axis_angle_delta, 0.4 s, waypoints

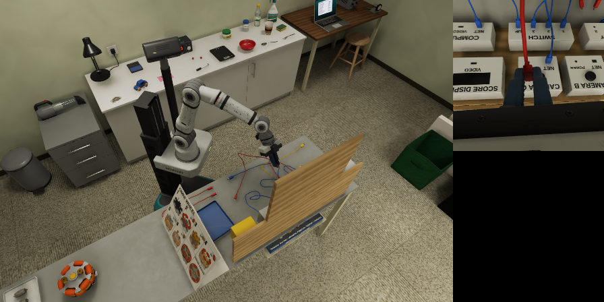R 637 -102 320, 49 -31 -82, 54 84 0, 11. Base. Camera 675 -973 1481, -21 59 -78, 95 33 -1

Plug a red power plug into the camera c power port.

position: 5.7 -2.9 -9.1; rotation: 0.02 0.06 -1.00 6.8; gripper: 0.0
